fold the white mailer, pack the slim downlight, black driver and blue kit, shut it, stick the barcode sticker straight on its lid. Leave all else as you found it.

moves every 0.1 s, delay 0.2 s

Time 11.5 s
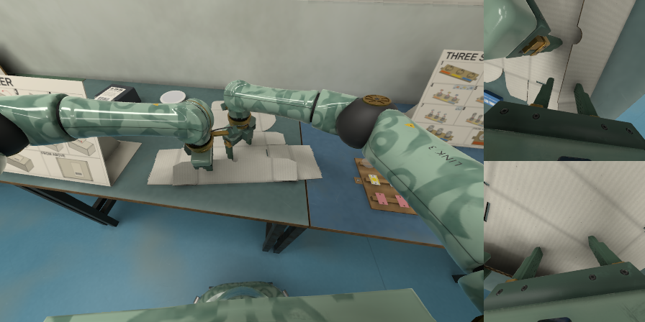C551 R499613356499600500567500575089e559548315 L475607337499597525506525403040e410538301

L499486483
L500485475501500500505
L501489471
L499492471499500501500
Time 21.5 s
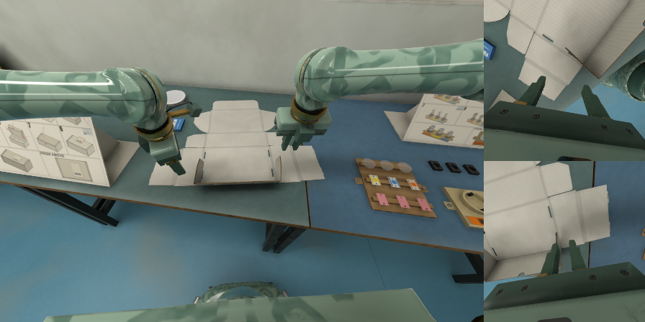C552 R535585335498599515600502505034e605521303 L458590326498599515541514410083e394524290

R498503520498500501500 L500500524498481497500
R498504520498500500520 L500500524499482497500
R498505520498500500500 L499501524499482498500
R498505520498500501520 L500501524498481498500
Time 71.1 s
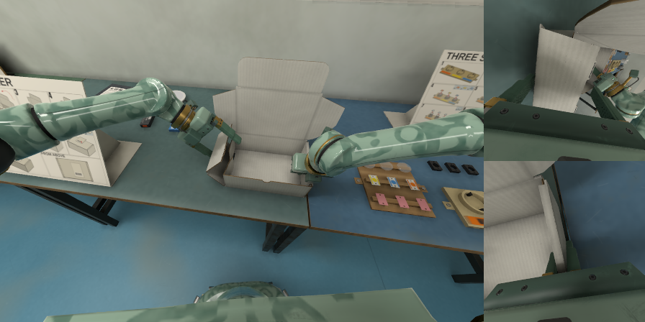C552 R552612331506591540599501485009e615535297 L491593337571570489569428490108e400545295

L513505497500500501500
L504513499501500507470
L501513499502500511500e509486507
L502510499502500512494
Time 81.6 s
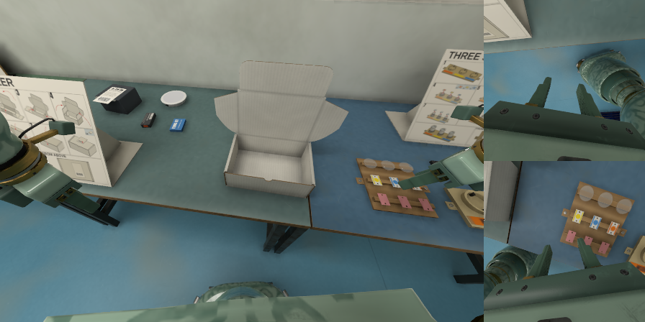C552 R602583306489597523592501539050e641543230 L417585291500600500590500456050e366528241

B509535504
B510542505
B512548506
B513553507
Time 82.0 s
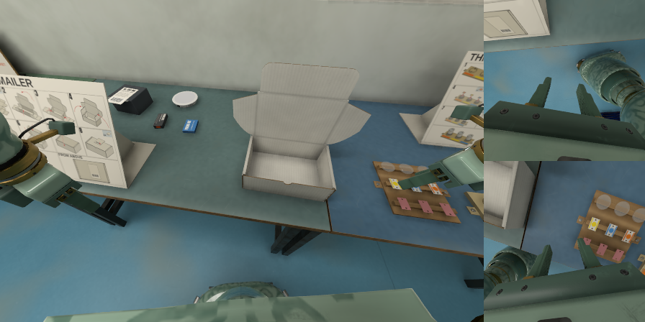C552 R602583306489597523592501539050e643543230 L417585291500600500590500456050e368528241

B514558507
B515563508
B516565508
B517568508
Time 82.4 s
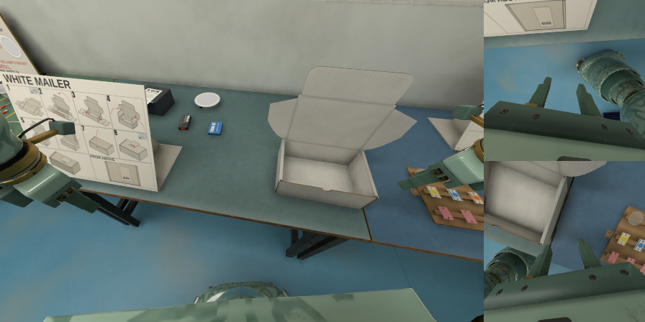C552 R602582306489597523592500539050e644543229 L417585291500600500590500456050e369528241

B517570509
B517570509
B518571509
B517569508
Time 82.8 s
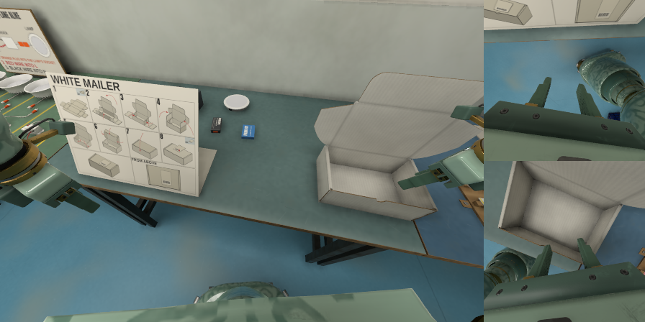C552 R602583306489597523592501539050e645543229 L417585291500600500590500456050e370528241

B517569508
B516566508
B515562508
B514558507
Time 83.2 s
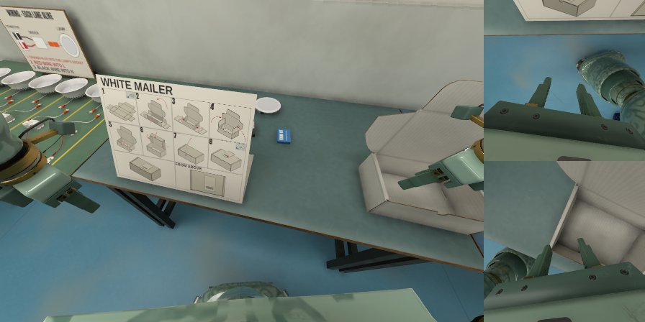C552 R602582306490597523592500539050e645543229 L417585291500600500590500456050e370528241

B513553506
B512547506
B510542506
B509536505
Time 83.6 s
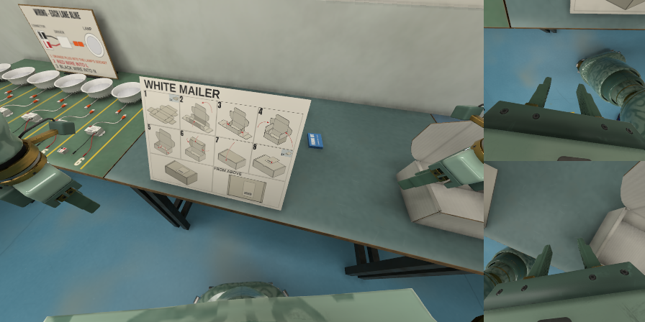C552 R602582306490597523592500539050e644543229 L417585291500600500590500456050e369528241

B507529503
B505521502
B504514502
B502507501
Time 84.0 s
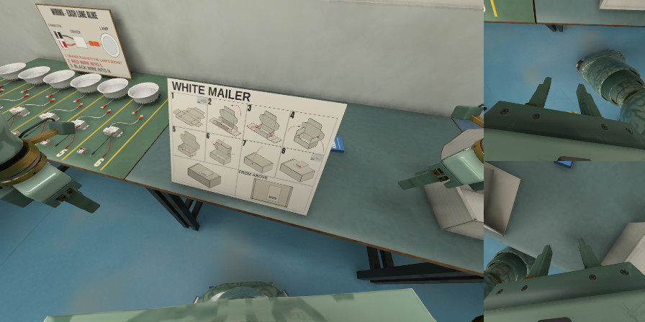C552 R602582306490597523592500539050e643543230 L417585291500600500590500455050e368528241

B502503500
B506502500
B511504501
B516506502
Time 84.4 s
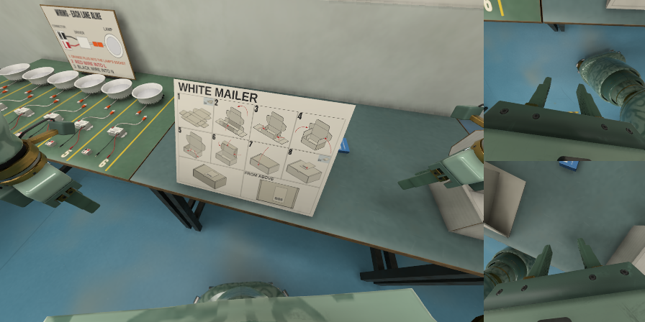C552 R602582306490597523592500539050e641543230 L417585291500600500590500456050e366528241

B520507502
B524509502
B526510502
B528511502
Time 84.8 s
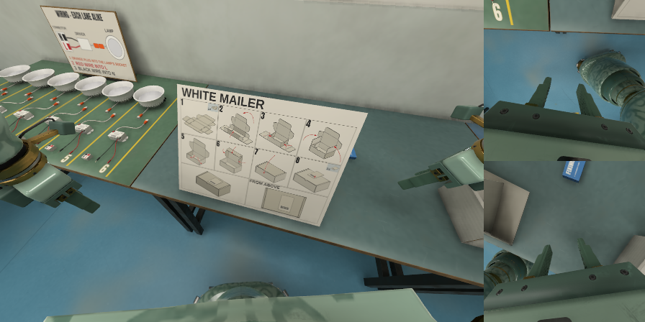C552 R602582306490597523592500539050e642543229 L417585291500600500590500456050e366528240

B530512502
B530512502
B528511502
B527511502
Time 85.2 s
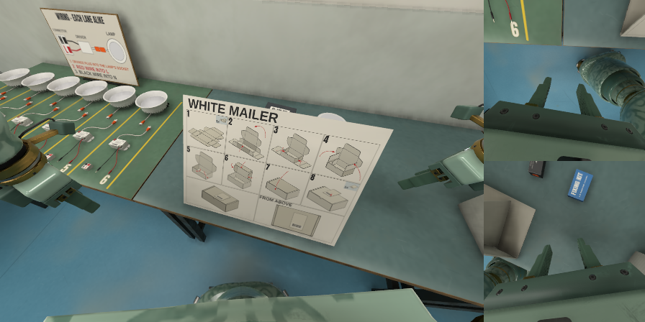C552 R602582306490597523592500539050e642543228 L417585291500600500590500456050e367528240

B524510502
B521508502
B516506501
B511504501
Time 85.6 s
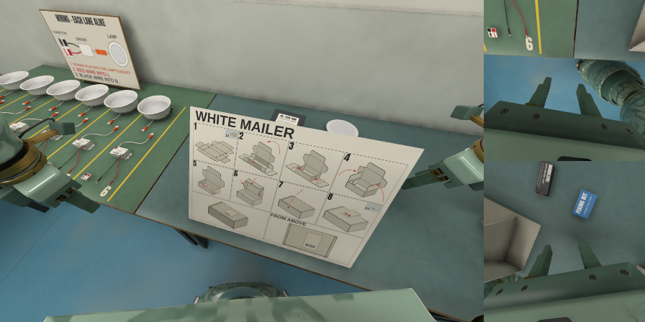C552 R602582306490597523592500539050e642543229 L417585291500600500590500456050e367528240

B506502501
hold
hold
hold
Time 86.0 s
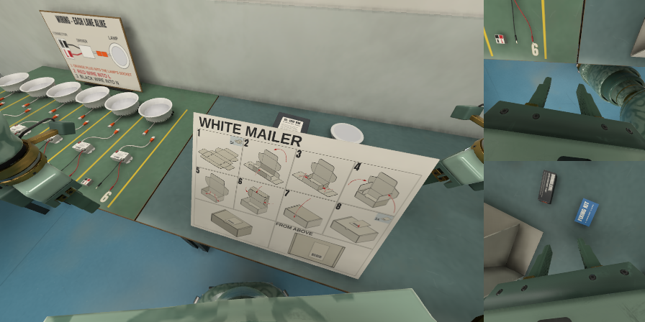C552 R602582306490597523592500539050e641543230 L417585291500600500590500456050e366528241

R510503513501498501500
R520506528502497501500
R527508537502496501500
R530509541502496501500
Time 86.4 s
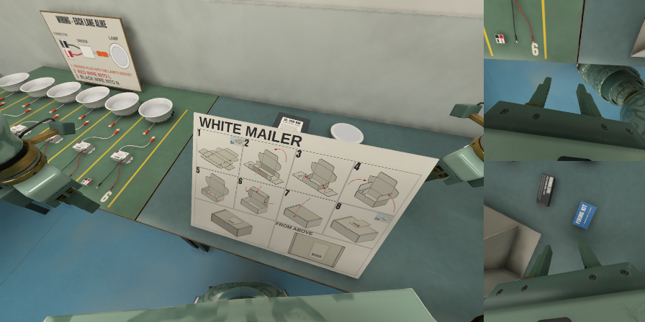C552 R605583310488596524591501541050e641543231 L417585291500600500590500456050e366528241

R531509544503496501500
R532510544503496501500
R532510544503497501500
R532509544503497501500
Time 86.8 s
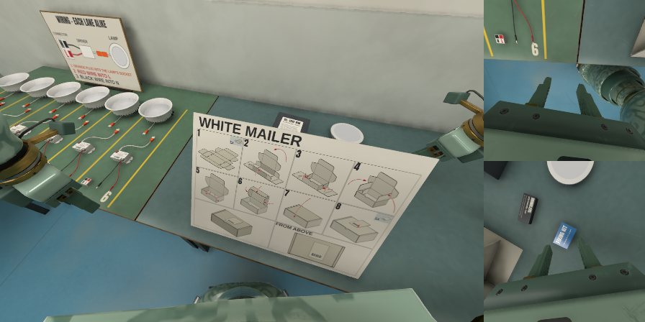C552 R617587328485595526588502547050e642538241 L417585291500600500590500456050e366528241

R532509544503496501500
R531509545504496500500e488489543
R523508546504497500500e484491547
R510507546503497501500e478494548
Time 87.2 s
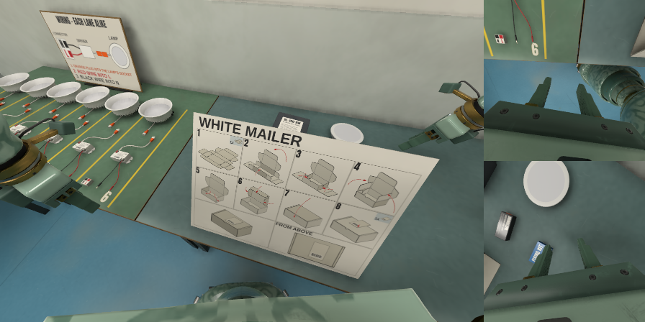C552 R631591347481594527586502552050e639533257 L417585291500600500590500456050e366528241

R484504537503496501500
R460501526504496500500
R449500519504497500500
R448499517503497501500
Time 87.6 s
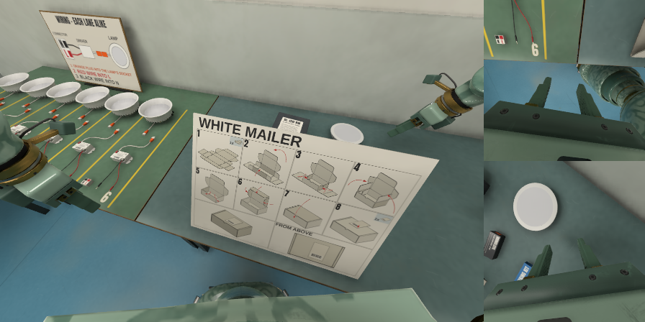C552 R629595364477593530582502556050e631531276 L417585291500600500590500456050e366528241

R456499513502496502500
R468499509502496502500e494497508
R483499504e496495505
R495499501501499500500e499498501
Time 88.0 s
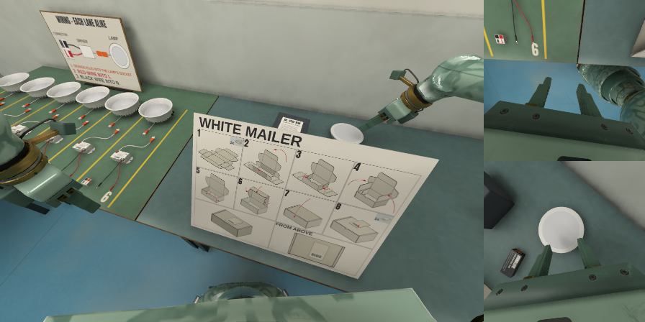C552 R609594370475591532579501561050e628530281 L417585291500600500590500456050e366528241

hold
R500500499
R498500502
R491504511501500501500
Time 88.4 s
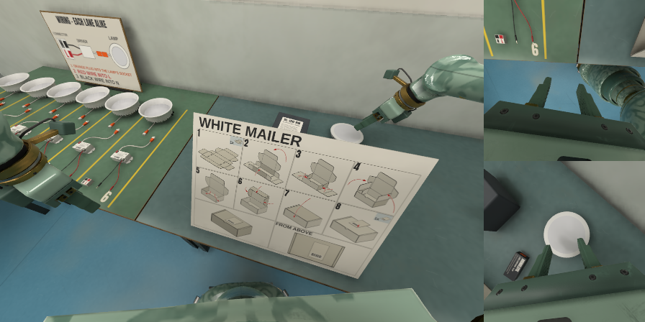C552 R607594371474591533579500562050e627529282 L417585291500600500590500456050e366528241

R483507522503499502500
R478510529503499502500
R475511532503499503500
R475513532504499503500
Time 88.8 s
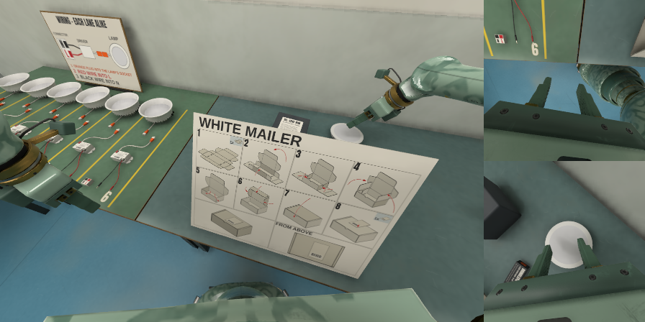C552 R602596378472590534578500563050e624530287 L417585291500600500590500456050e366528241

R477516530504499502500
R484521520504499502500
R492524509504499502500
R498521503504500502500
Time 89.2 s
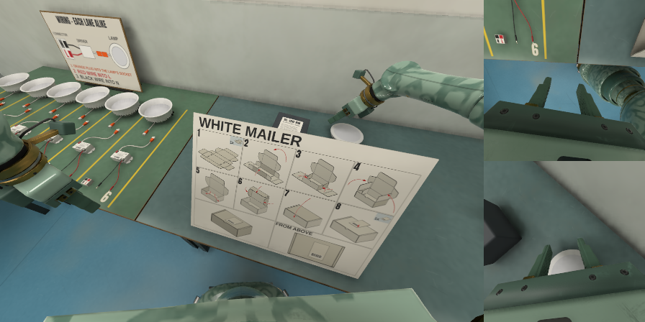C552 R591603391468587538577501564050e613537298 L417585291500600500590500456050e366528241

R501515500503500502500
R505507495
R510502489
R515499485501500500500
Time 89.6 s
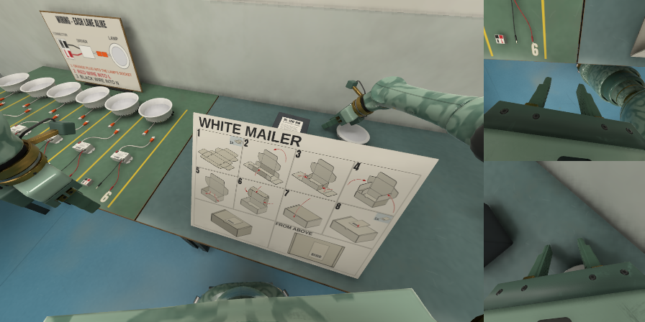C552 R590611392465584541576501565050e610544300 L417585291500600500590500456050e366528241

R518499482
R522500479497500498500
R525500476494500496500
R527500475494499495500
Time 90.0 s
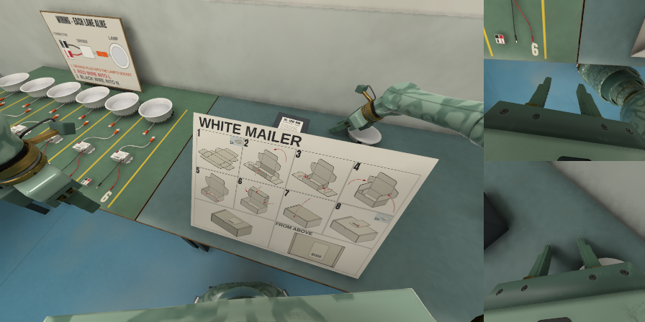C552 R597611385465584542576500565050e617543294 L417585291500600500590500456050e366528241

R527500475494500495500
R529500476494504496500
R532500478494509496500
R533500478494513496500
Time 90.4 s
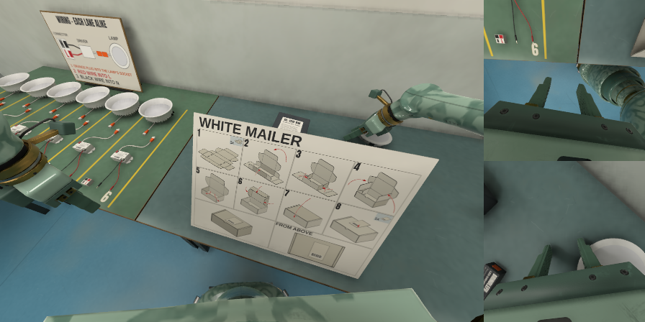C552 R609612375472590534577500564050e623541288 L417585291500600500590500456050e366528241

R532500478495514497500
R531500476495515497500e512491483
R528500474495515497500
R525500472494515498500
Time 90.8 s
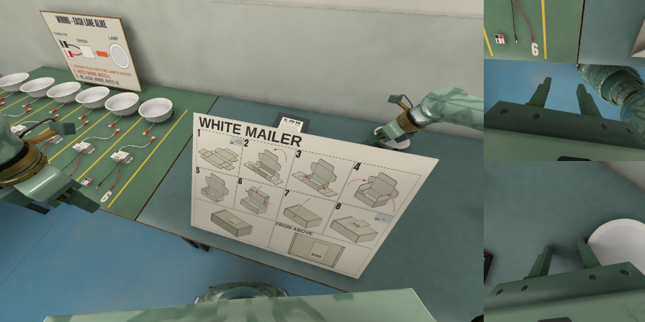C552 R623612366482593531588500548050e629538280 L417585291500600500590500456050e366528241

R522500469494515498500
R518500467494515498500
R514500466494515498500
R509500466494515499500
